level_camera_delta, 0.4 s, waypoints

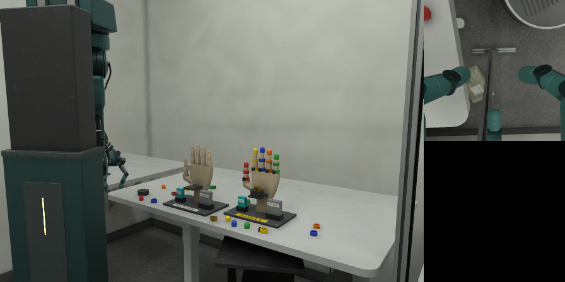R -433 389 1426, 0 100 0, -94 0 -34, 62, tips 0 -39 152, 34 20 153, -34 20 152. Base. Camera 459, 0 14 99, 100 0 0

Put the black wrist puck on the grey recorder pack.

R500499499500500500501t500500500i500500500m500500500 B574496443
